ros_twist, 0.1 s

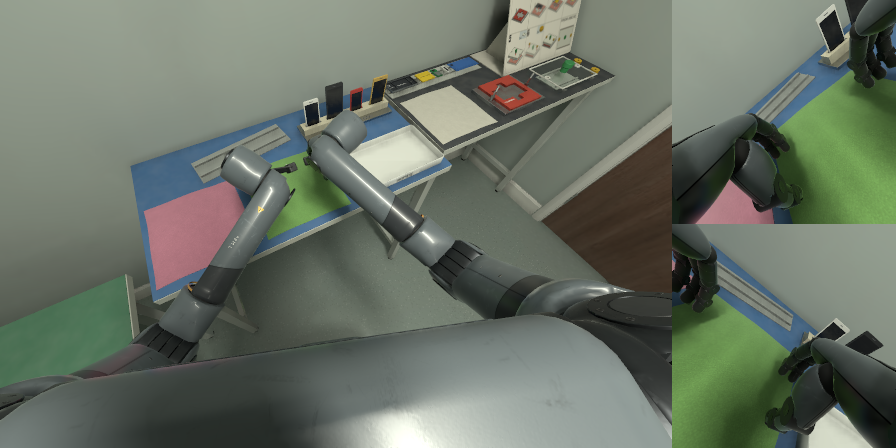R 628 -33 44, 0 0 -100, 94 34 0, 50, tips 17 14 124, 27 80 125, 6 80 124, -16 81 121. L 566 138 44, 0 1 -100, -94 -34 -1, 49, tips 17 -14 123, 26 -79 125, 6 -80 125, -16 -81 121. Base. Camera 117 -9 591, 50 -7 -86, -13 -99 0

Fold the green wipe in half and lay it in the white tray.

right_twist: {linear: {x: -0.003, y: 0.005, z: -0.003}, angular: {x: 0.00, y: 0.00, z: 0.00}}
right_gripper: {position: 0.050}
right_thumb: {thumb_x: 0.000, thumb_y: 0.000, thumb_z: 0.000}
right_index: {index_x: 0.000, index_y: 0.000, index_z: 0.000}
right_middle: {middle_x: 0.000, middle_y: 0.000, middle_z: 0.000}
right_ring: {ring_x: 0.000, ring_y: 0.000, ring_z: 0.000}
left_twist: {linear: {x: 0.000, y: 0.000, z: 0.000}, angular: {x: -0.02, y: 0.02, z: 0.02}}
left_gripper: {position: 0.050}
left_thumb: {thumb_x: 0.000, thumb_y: 0.000, thumb_z: 0.000}
left_index: {index_x: 0.000, index_y: 0.000, index_z: 0.000}
left_middle: {middle_x: 0.000, middle_y: 0.000, middle_z: 0.000}
left_ring: {ring_x: 0.000, ring_y: 0.000, ring_z: 0.000}
cmd_vel: {linear: {x: 0.000, y: 0.000}, angular: {z: 0.00}}
